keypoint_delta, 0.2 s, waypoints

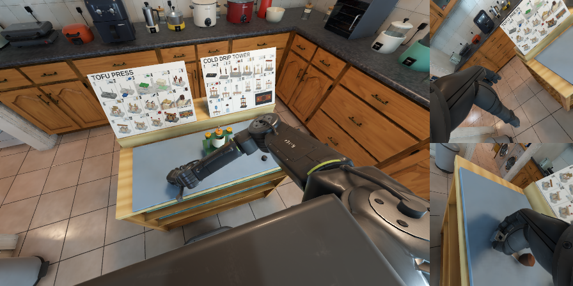R -173 659 238, 1 100 1, -89 0 46, 16, tips 13 24 104, 19 54 105, 5 53 105, -8 36 47, -18 35 43. L -545 278 45, 0 100 0, 29 0 -96, 81, tips 13 10 103, 18 -89 104, 3 -89 105, -11 -90 102, -24 -88 86. Base. Head -17 54. Camera 1464, 0 81 58, 100 0 0

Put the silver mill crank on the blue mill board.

R501501500487501508512500495t500506498i500497499m500497499r500499501l500500500 L500500500 B500500500
